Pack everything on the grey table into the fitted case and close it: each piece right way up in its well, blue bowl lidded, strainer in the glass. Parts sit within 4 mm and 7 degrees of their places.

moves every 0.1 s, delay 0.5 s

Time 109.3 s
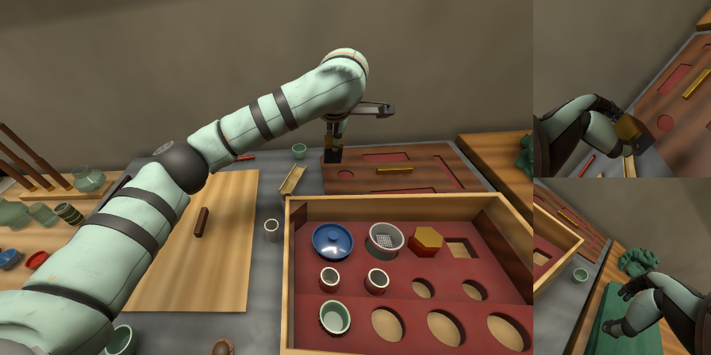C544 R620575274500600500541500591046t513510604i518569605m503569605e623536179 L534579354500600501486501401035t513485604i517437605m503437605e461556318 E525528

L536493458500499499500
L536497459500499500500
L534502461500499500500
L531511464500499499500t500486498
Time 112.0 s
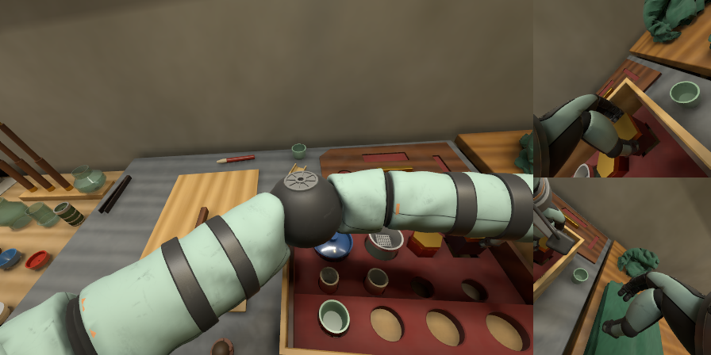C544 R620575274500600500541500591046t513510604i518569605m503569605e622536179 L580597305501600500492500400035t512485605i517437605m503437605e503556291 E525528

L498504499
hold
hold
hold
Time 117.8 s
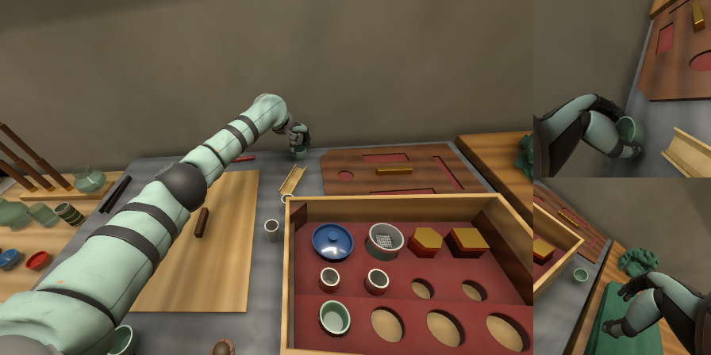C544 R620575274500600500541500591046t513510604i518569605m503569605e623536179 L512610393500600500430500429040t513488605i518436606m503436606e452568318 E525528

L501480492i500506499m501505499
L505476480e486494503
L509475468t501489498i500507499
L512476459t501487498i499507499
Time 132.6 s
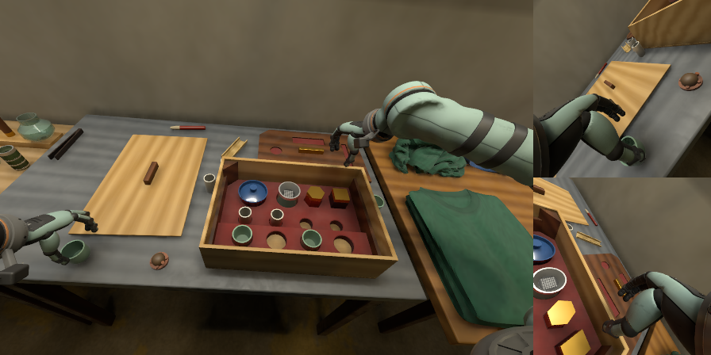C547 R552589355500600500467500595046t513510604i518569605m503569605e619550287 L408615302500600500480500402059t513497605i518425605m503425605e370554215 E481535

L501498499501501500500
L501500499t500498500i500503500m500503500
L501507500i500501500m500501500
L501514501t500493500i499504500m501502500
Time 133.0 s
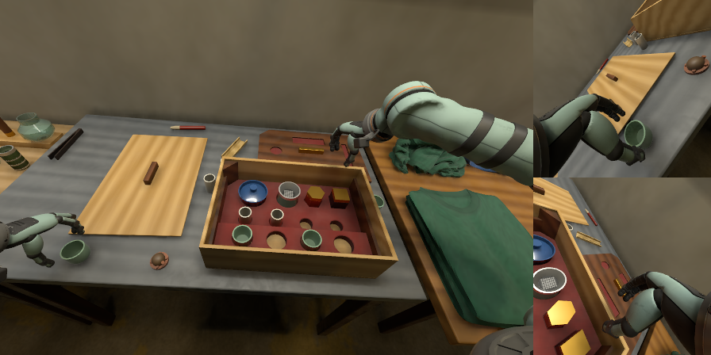C547 R552590355500600500468500595046t513510604i518569605m503569605e619550287 L404616302500600500480500402059t513497605i518425605m503425605e370554214 E481535

L501517501t500499500i499500500m501500500
L501515500t500496500i500504500m500503500
L501507499t500499500i500502500
Lt500496500i500505500m500505500
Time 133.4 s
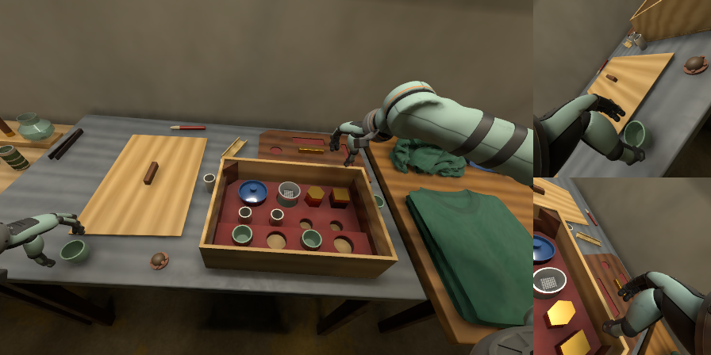C547 R552589355500600500468500595046t513510604i518569605m503569605e619550287 L404618302500600500479500402056t513495605i518427605m503426605e370555214 E481535

L500499499t500496500i500505500m500505500
Lt500496500i500505500m500505500
Lt500496500i500505500m500505500
Lt500496500i500505500m500505500
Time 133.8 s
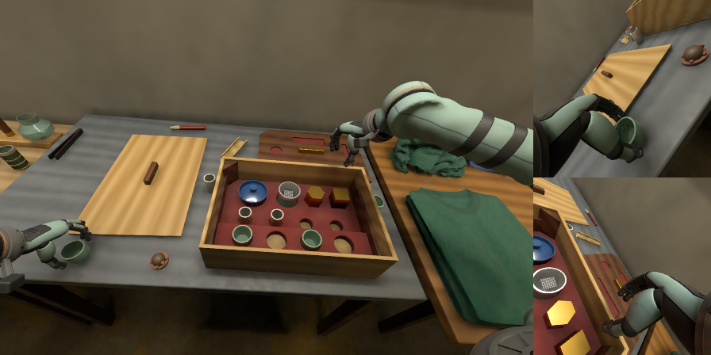C547 R552589355500600500468500595046t513510604i518569605m503569605e619550287 L404624303500600500479500402050t513492605i518430605m503428605e370559215 E481535

Lt500499500i500501500m500501500
Lt500494499i500503499m500501499
Lt500488498i500506499m500503499
L501497499t500486498i500508499m500504499
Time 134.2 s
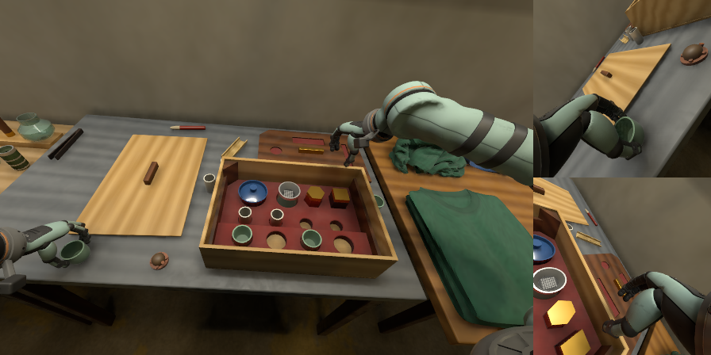C547 R552590355500600500468500595046t513510604i518569605m503569605e619550287 L404624303500600500479500402040t513488605i517435605m503434606e370559215 E481535

L503490499m500505499
L507482499t501486498i500510499m500507499
L519477500500503500500
L531475501500505500500
L543475502500506500500
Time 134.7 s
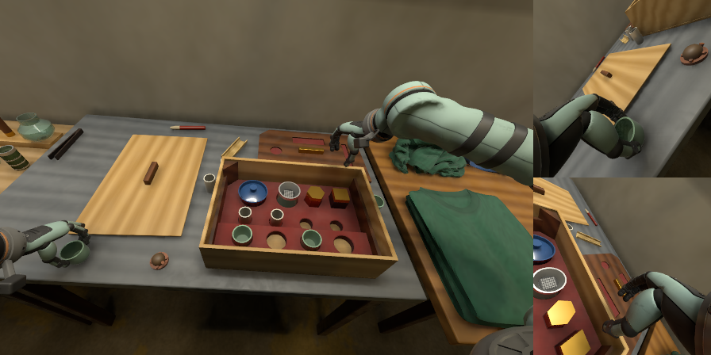C547 R552589355500600500468500595046t513510604i518569605m503569605e619550287 L404624303500600500479500402038t513486604i518436605m503435605e370559215 E481535

L551476503500507500500
L553477503500507500500
L553476503500507500500
L553476502500507500500
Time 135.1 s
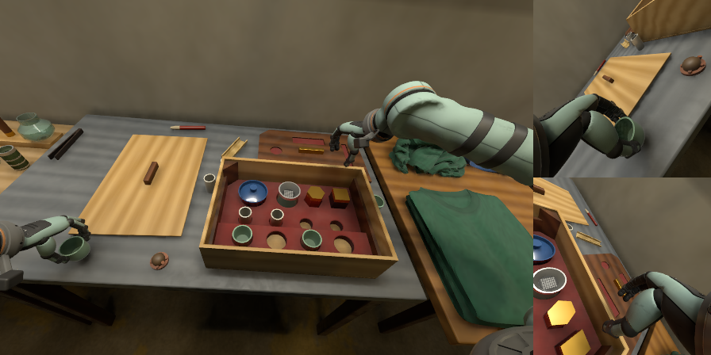C547 R552589355500600500468500595046t513510604i518569605m503569605e619550287 L410617303500600500476500403037t513486605i518437606m503435606e371557217 E481535

L553477502500508499500
L553477502500508499500
L553477502500507500500
L553479502500507500500
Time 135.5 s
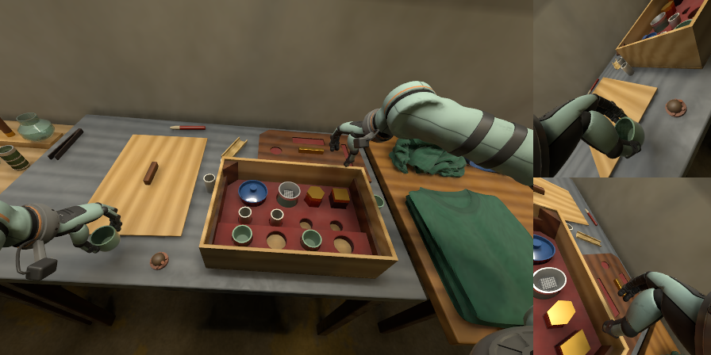C547 R552590355500600500468500595046t513510604i518569605m503569605e619550287 L432607305500600500467500406037t513487605i518437606m503436606e374558231 E481535

L554483503500508499500
L555491503501508499500
L556497502501508499500
L556503502500508499500
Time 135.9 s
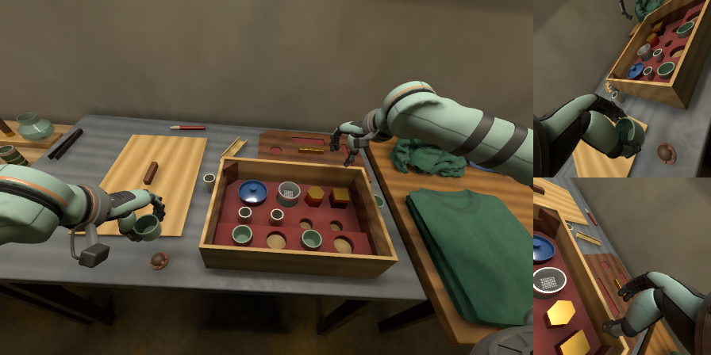C547 R552590355500600500468500595046t513510604i518569605m503569605e619550287 L459596306499600500455500411037t513487605i518437606m503436606e383556250 E481535

L555508502500508500500
L553513502501507499500
L550517502501507499500
L539522502501506499500
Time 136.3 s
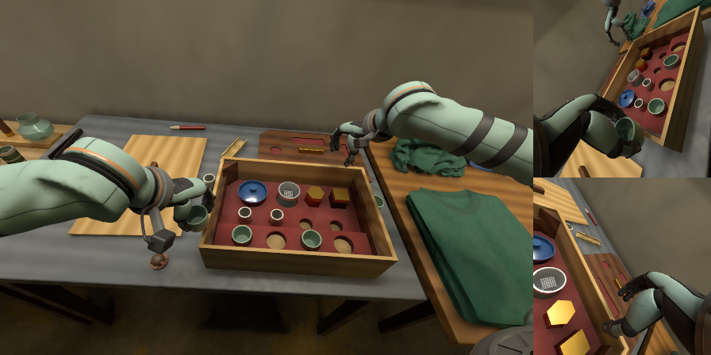C547 R552590354500600500468500595046t513510604i518569605m503569605e619550287 L481592308500600500446500416037t513487605i518437606m503436606e400555267 E481535

L525527501
L512525500501501499500
L503520499501501499500
L500511499
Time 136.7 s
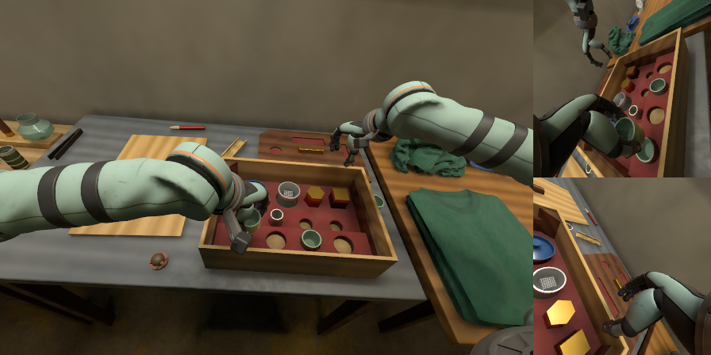C547 R552590354500600500468500595046t513510604i518569605m503569605e619550287 L505597309499600500436499423037t513487605i518437606m503436606e420559278 E481535

hold
hold
hold
L498501501500500499500
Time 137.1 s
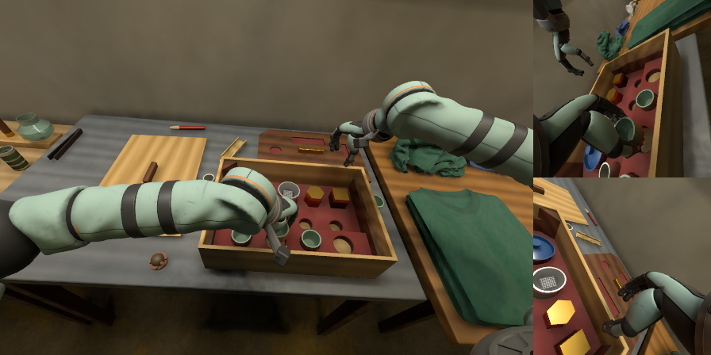C547 R552590354500600500468500595046t513510604i518569605m503569605e619550287 L515608310499600500433500426037t513487605i518437606m503436606e426567278 E481535

L497503502500500498500
L498504501
L499505500
L500507499
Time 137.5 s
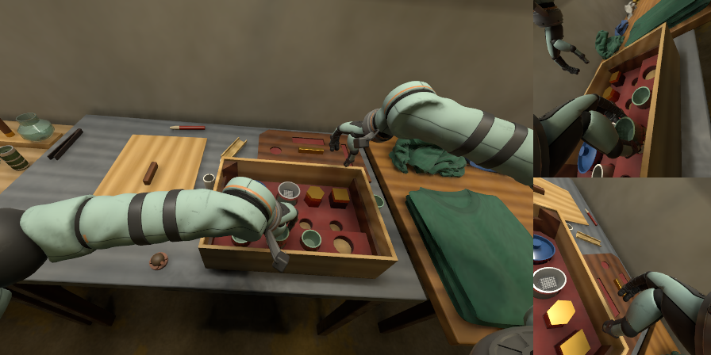C547 R552590354500600500468500595046t513510604i518569605m503569605e619550287 L515610310500600501433500426037t513487605i518437606m503436606e426568278 E481535

L500507498
L500507498
L499507499
L499504499
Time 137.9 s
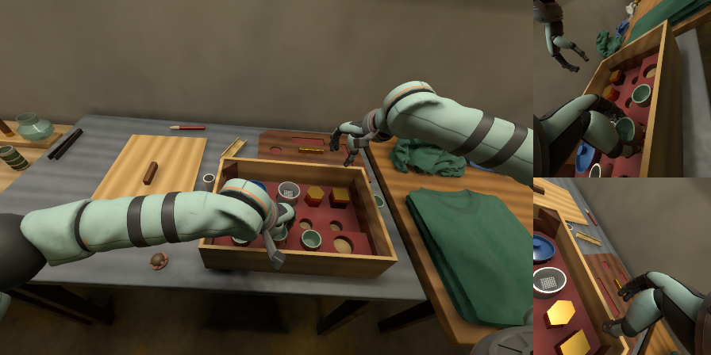C547 R552590354500600500468500595046t513510604i518569605m503569605e619550287 L515612311502600500433501426037t513487605i518437606m503436606e426570277 E481535

hold
hold
Lt501489499i499507499m501504499
Lt500496500i500502500m500501500
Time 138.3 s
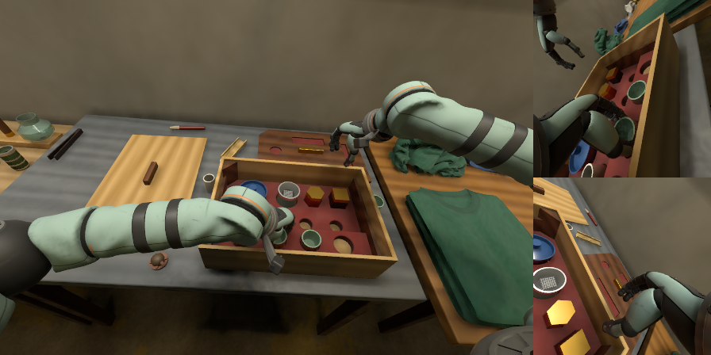C547 R552590354500600500468500595046t513510604i518569605m503569605e619550287 L515616311502600501433501426037t513487605i518437606m503436606e426573276 E481535

Lt500501500i500499500m500499500
Lt500501500i500499500m500499500
Lt500502500i500498500m500498500
Lt500502500i500498500m500497500
Lt500505500i500493500m500495500
Lt500504500
Lt500502500
hold
L499497499t500501500i500498500m500498500
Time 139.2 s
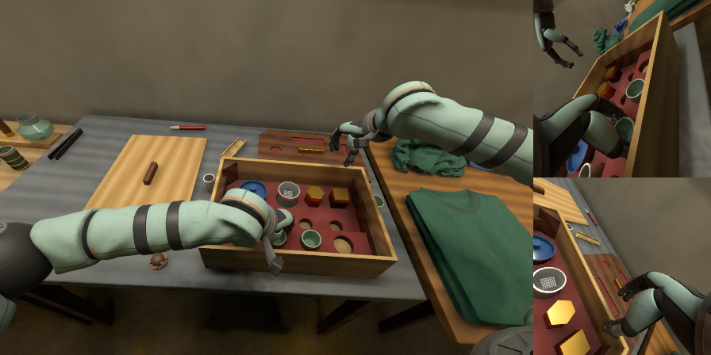C547 R552590354500600500468500595046t513510604i518569605m503569605e619550287 L515617311502600501433501426044t513490605i518434606m503432606e426573276 E481535

L499487499
R497498499 L499474499
R487499499 L496466499499499500500
R475501499500499500500 L489464498499497500500
R460502499500497500500 L475471496500495500500
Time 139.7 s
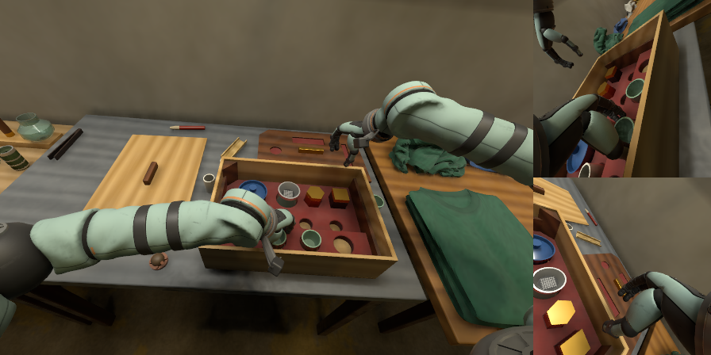C547 R552590354500600500468500595046t513510604i518569605m503569605e619550287 L515617311502600500433501426051t513493605i518429606m503429606e426573276 E481535

R448503499500497500500 L462480495500492500500t500498500m500503500
R442503500501497500500 L450487494500489500500t500497500i500502500m500505500
R440503499501497500500 L443491492499487501500t500496500m500505500
R440503499501497500500 L440494491499486501500i500502499
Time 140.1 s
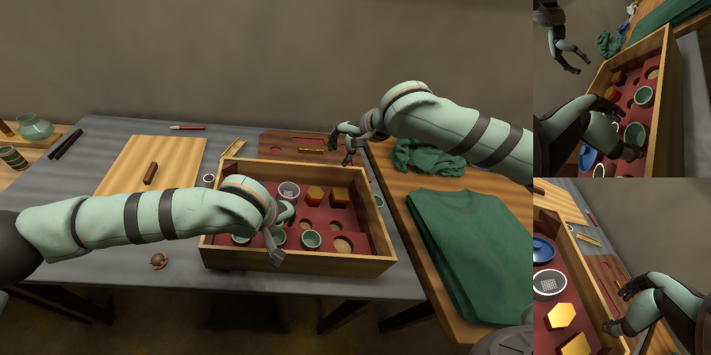C547 R546590355500600500467500594046t513510604i518569605m503569605e616554291 L512603311502600500434501425054t513494605i518427606m503427606e423564278 E481535

R441503499501497501500 L440495492499486501500t500497499i500502499
R441504499500497501500 L441495492499486501500t500498500i500504500
R441504499500497501500 L441495492499486501500t500498500i500502500m500502499
R441504499501497501500 L440495492499486501500t500493500i500505500m500503499
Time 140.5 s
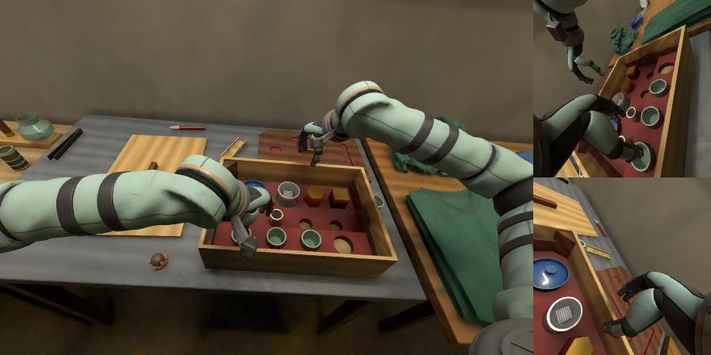C547 R526592355500600499463501593046t513510604i518569605m503569605e599563306 L495598309502600501445502417050t513492605i518428606m503431606e406558271 E481535

R442505500501496500500 L440495492500486501500t499500500i500501500m500500499
R447507500 L440495492500486501500m500499500
R455511499501498501500 L441495493499486500500
R469521499501498502500 L442494493499486500500
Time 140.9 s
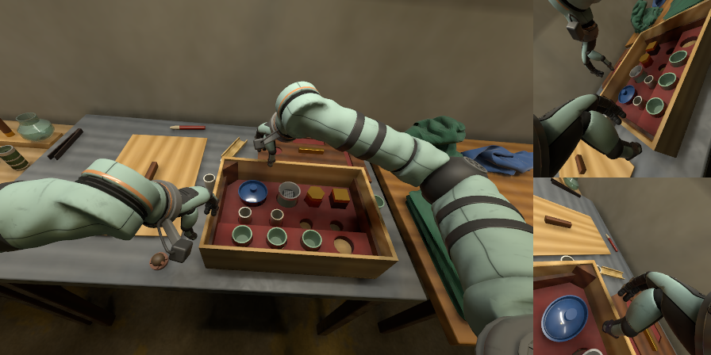C547 R499594355501600499459501591046t513510604i518569605m503569605e576568315 L470596306502600500464501407044t513488605i518432605m503433606e388554256 E481535

R484529500 L442494493500487501500
R495528500 L443494493500487501500
R501522500 L443495492499486501500
R502512500 L442494492499486501500
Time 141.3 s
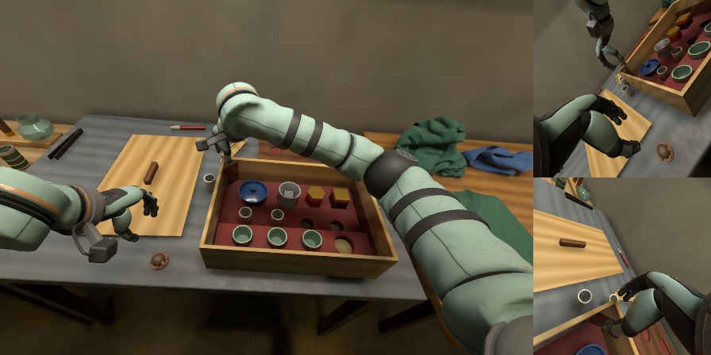C547 R472599355501600500454501589046t513510604i518569605m503569605e554570318 L440594302502600500487500401041t513487605i518433605m503434605e376549235 E481535

R502503500500500500500 L442494493500486501500
L445494494500487501500
L452495494500489501500
L464496495500491501500
